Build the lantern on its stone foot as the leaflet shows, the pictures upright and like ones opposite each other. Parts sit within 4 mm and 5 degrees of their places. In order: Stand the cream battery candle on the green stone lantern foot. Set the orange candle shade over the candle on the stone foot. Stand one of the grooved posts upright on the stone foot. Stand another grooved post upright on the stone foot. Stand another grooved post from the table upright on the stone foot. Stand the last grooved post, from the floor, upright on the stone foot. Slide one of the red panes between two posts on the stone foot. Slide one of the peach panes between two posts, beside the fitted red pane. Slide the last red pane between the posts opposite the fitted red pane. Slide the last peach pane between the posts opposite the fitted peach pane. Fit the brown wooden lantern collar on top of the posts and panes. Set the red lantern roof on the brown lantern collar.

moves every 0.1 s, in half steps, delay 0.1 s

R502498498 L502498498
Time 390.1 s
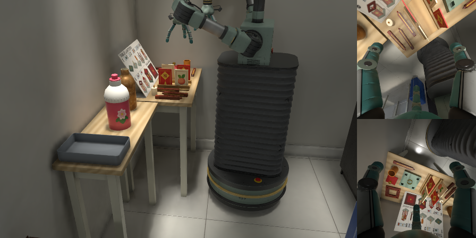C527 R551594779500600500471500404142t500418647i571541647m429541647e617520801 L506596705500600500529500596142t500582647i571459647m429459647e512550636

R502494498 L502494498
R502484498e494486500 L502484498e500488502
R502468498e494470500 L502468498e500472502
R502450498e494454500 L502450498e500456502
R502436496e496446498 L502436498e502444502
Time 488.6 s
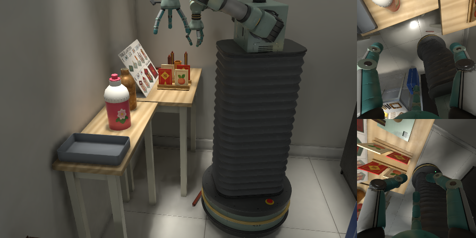C527 R529611740500600500596500473046t500469647i527516647m473515647e587560778 L495564607500600500491500600142t500582647i571459647m429459647e525518544

B495518563
B495521570
B494522575
B494523579
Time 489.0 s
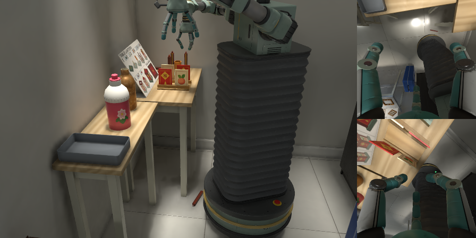C527 R512611713500600500600500493046t500469647i527516647m473515647e558560760 L506564576500600500471500596142t500582647i571459647m429459647e552518519

B494523582
B494524583
B494524582
B494523579
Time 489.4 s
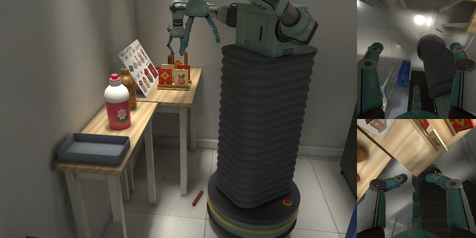C527 R501611684500600500599500514046t500469647i527516647m473515647e538560743 L523564548500600500452500588142t500582647i571459647m429459647e576518504

B494522576
B494521572
B495519565
B496517557
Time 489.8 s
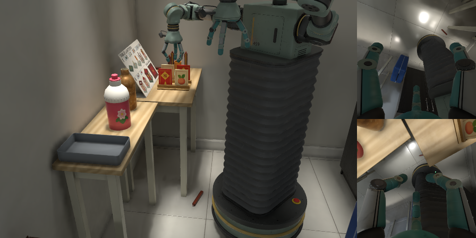C527 R496611646500600500593500538046t500469647i527516647m473515647e516560710 L551564521500600500432500573142t500582647i571459647m429459647e617518490

B497514549
B497512540
B498509529
B499505518
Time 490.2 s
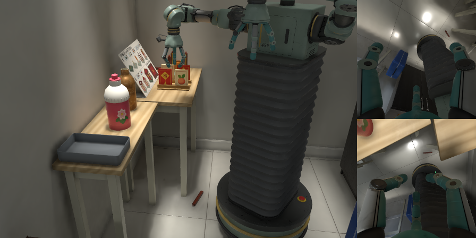C527 R497611628500600500587500549046t500469647i527516647m473515647e510560696 L567564510500600500423500564142t500582647i571459647m429459647e633518488

B500502508
hold
hold
hold
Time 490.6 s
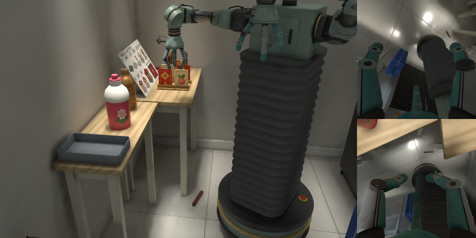C527 R497611623500600500585500552046t500469647i527516647m473515647e509560692 L572564508500600500421500561142t500582647i571459647m429459647e638518488

hold
hold
hold
hold
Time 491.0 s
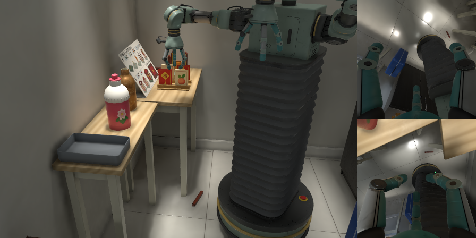C527 R497611623500600500585500552046t500469647i527516647m473515647e508560692 L571564508500600500421500561142t500582647i571459647m429459647e638518488

hold
R506518502500494500500
R510542503500488500500
R516580505500480500500
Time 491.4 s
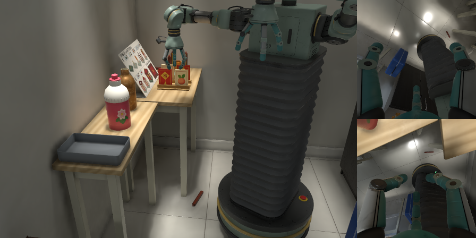C527 R497612623500600500585500553046t500469647i527516647m473515647e509560692 L571564508500600500421500561142t500582647i571459647m429459647e638518488

R520610507500472500500
R524638509500464500500
R525652511498460500500
R528658510498458500500
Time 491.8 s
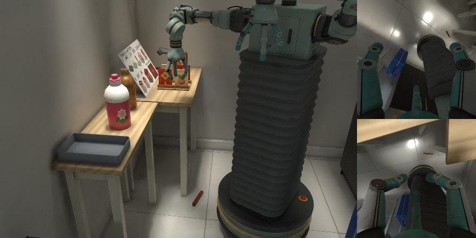C527 R500631624500600501575499566046t500469647i527516647m473515647e509561692 L571564508500600500421500561142t500582647i571459647m429459647e638518488

R528660510498460500500
R528660510498462502500 L504498500
R526660509498466502500
R526660507498472502500
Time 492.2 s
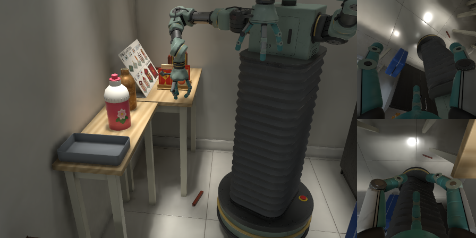C527 R503655625500600500560500580046t500469647i527516647m473515647e504563687 L571564508500600500421500561142t500582647i571459647m429459647e638518488

R522660507500476500500e447554403
R522660505500482500500
R516660505
R516660503498494500500
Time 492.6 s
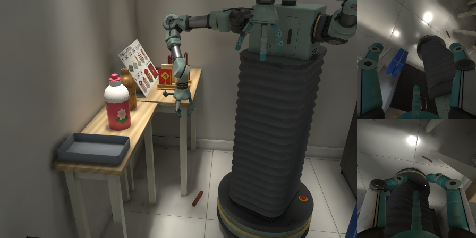C527 R507682626500600500548500588046t500469647i527516647m473515647e496571672 L571564508500600500421500561142t500582647i571459647m429459647e638518488

R516662503
R516662501
R514662501
R514660501500500502500
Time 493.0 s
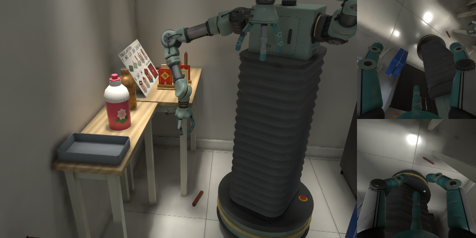C527 R509713626501600500545500589046t500469647i527516647m473515647e496594655 L571564508500600500421500561142t500582647i571459647m429459647e638518488

R514660503
R514656503
R512646503e579624420
R510618503
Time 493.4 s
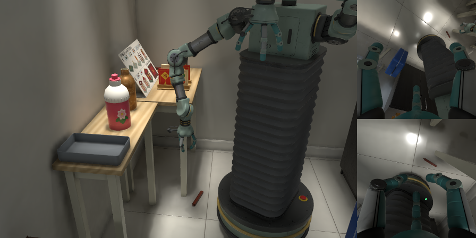C527 R511737627501600500545499589046t500469647i527516647m473515647e503611647 L571564508500600500421500561142t500582647i571459647m429459647e638518488

R506586500
R500548498
hold
hold
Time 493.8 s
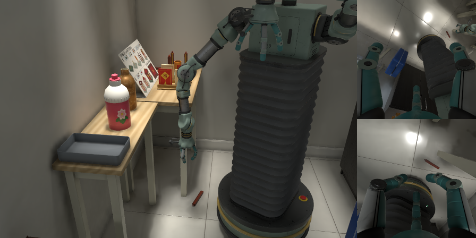C527 R512754627501600500545500589046t500469647i527516647m473515647e514625636 L571564508500600500421500561142t500582647i571459647m429459647e638518488

hold
hold
hold
R504500500 L504502500
R504506500e498510496 L504508500e498512500
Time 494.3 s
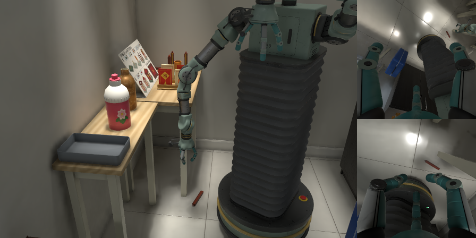C527 R511755627500600500545500589046t500469647i527516647m473515647e515626635 L571564508500600500421500561142t500582647i571459647m429459647e638518488

R504514500e498518498 L504516500e498520500
R502524500e496528500 L504526500e498530502
R500532500e496536500 L504534500e498538502
R502540500e498544498 L504542500e498546500
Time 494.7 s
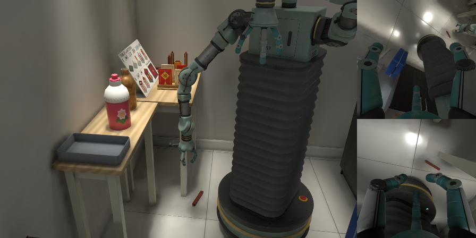C527 R512758627500600500545500589046t500469647i527516647m473515647e515629634 L572567508500600500421500561142t500582647i571459647m429459647e638520488

R502548500e500552492 L504550500e496554500
R502556500e507560486 L504556500e496560498
R502562500e511564481 L504562502e496562498
R500558500e509562484 L502560500e496562498
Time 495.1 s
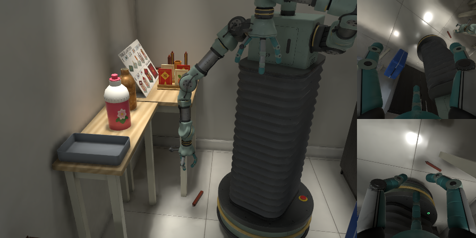C527 R512767627500600500545500589046t500469647i527516647m473515647e516637634 L572576508500600500421500561142t500582647i571459647m429459647e638529487

R502552500e503556490 L502556500e496558500
R502548500e498552496 L502552500e498554500
R502548500e498552498 L504550502e498554500
R502550502e500554496 L504550502e498554500
